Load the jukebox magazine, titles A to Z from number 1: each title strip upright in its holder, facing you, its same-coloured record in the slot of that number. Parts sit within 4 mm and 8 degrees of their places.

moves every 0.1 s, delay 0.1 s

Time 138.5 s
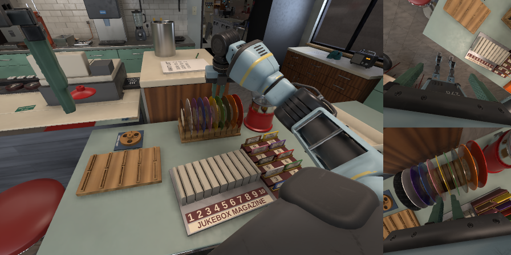C538 R527581404499598521600500505019e570557333 L451525280500600501584500554110e398507238 E468538

B495475539
B495479533
B496484525
B498489516
B499495507
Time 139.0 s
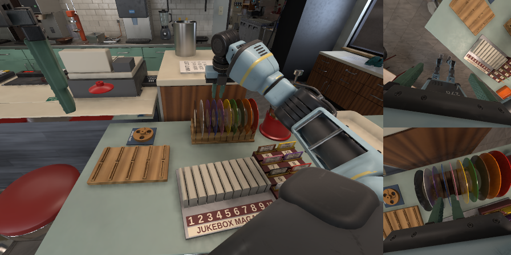C538 R526581404499598521600500505019e569557334 L451525280500600501584500554110e399507236 E468538

hold
hold
hold
hold
hold
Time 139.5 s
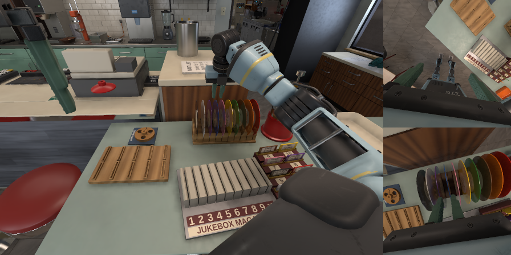C538 R527581404499598521600500505019e569557335 L451525280500600501584500554110e399507236 E468538

hold
hold
R500502502
R500505503500499500500
R499508503
R499509501
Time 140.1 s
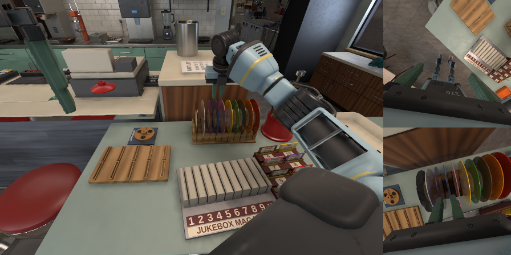C538 R527582404499598521600500505019e569557335 L451525280500600501584500554110e399507236 E468538

hold
R500502500
hold
hold
hold
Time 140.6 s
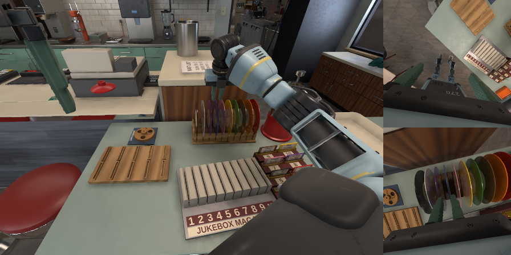C538 R526584405499598521600500505019e569558335 L451525280500600501584500554110e399507236 E468538

R502505500500501500500
R504511500
R505518500500501500500
R503521501
R502520500
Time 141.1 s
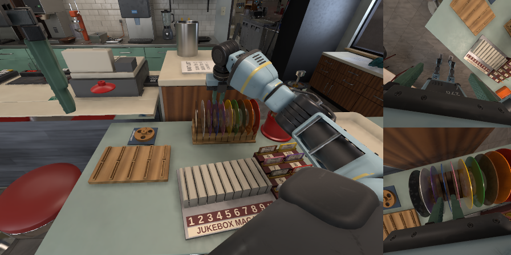C538 R528589405499598521600500504019e571561334 L451525280500600501584500554110e399507236 E468538

R500514500
R500507500
hold
R500501500
R500501500500500500481
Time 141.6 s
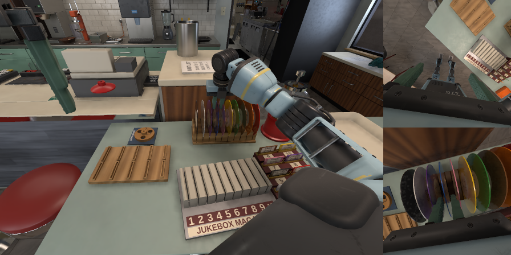C538 R528595405499598521600500504019e572564333 L451525280500600501584500554110e399507236 E468538

hold
hold
R500499500
hold
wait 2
R501493500
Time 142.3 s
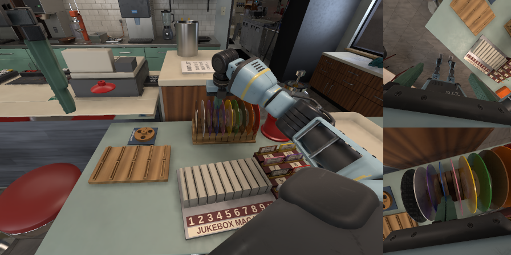C538 R528595405499598521600500504001e572564333 L451525280500600501584500554110e399507236 E468538

R501483500
R500470499
R500462496
R501464482e509486500
R502472466e525489496
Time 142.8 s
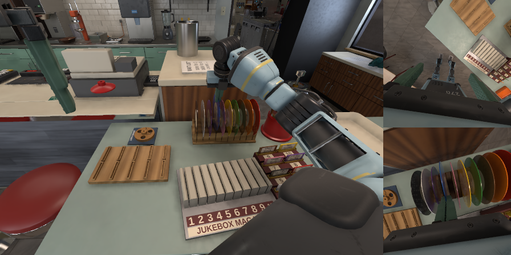C538 R528584404499598521600500504001e570559334 L451525280500600501584500554110e399507236 E468538

R503483454e537490492
R502494447e541490489
R501500444e538489488
R500500444e532488488
R496499444e524490490
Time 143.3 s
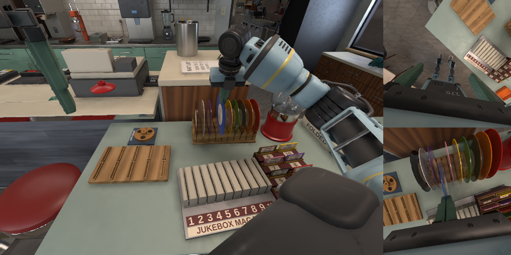C538 R529575380500598522600500504001e588553330 L451526280500600501584500554110e399507236 E468538

R491500444499499500500e513495494
R484500446499498500500e504494498
R477500449499497501500e495489502
R469499453499496501500e485487507
R464500456498496500500e475485511
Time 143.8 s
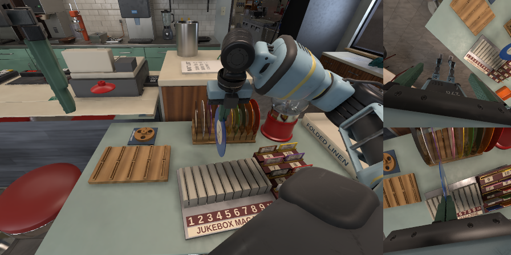C538 R523575352499598522600500507001e594549328 L451525280500600501584500554110e399507236 E468538

R461500460499496500500e468483512
R460502463499495500500e465481511
R461504465499495500500e463485510
R466507469500496500500
R477510479
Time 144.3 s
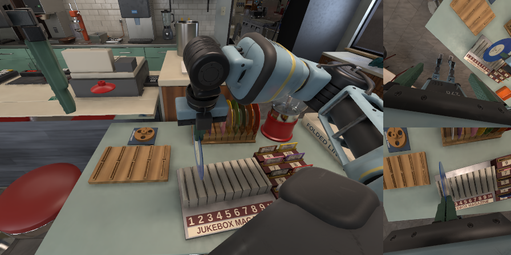C538 R504575332498598521599500514001e577540333 L451526280500600501584500554110e399507236 E468538

R488511490499499501500
R496508496499499501500
hold
R500500500
hold
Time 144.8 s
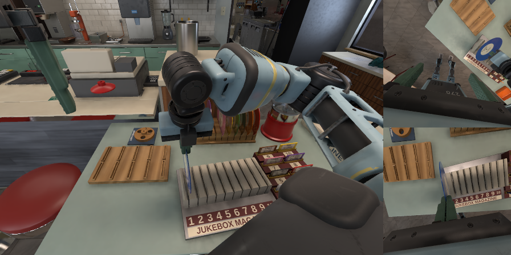C538 R495580324496598520598500517001e570541335 L451526280500600501584500554110e399507236 E468538

hold
hold
R500504501
R499508501
R499511501
R499512500
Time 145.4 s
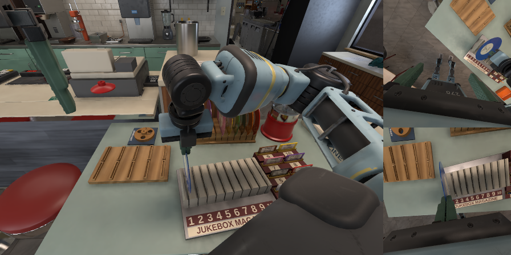C538 R495581325496598520599500517001e570542335 L451526280500600501584500554110e399507236 E468538

R500515500
R500518500
R501521500
R500520500
R500516500
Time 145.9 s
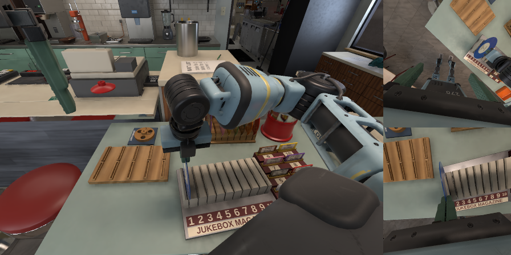C538 R495590325496598520598500517001e571547335 L451526280500600501584500554110e399507236 E468538

R500509500
R500504500
hold
hold
hold
R501500500500500500519
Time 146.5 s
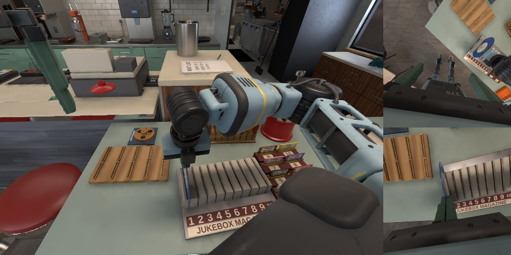C538 R495595325496598520599500517001e571549335 L451526280500600501584500554110e399507236 E468538

hold
R500500500
hold
hold
hold
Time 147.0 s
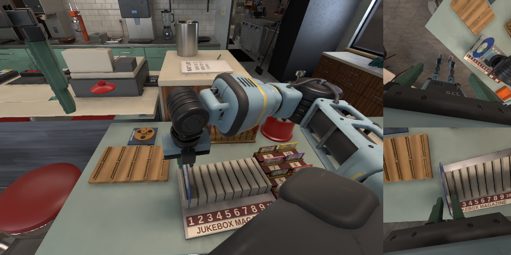C538 R495595325496598520598500517020e571550335 L451526280500600501584500554110e399507236 E468538

R500493500
R501485501e500489500
R505475506
R511471513
R521479524500501500500
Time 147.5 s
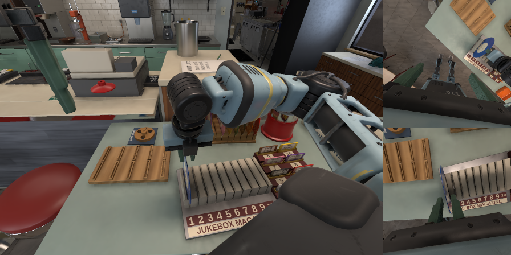C538 R497587326496598520598500517020e572545335 L451525280500600501584500554110e399507236 E468538

R530492535500502499500
R535498541500502499500
R535499541500502500500
R534499540500502500500e532500487
R534499540501502500500
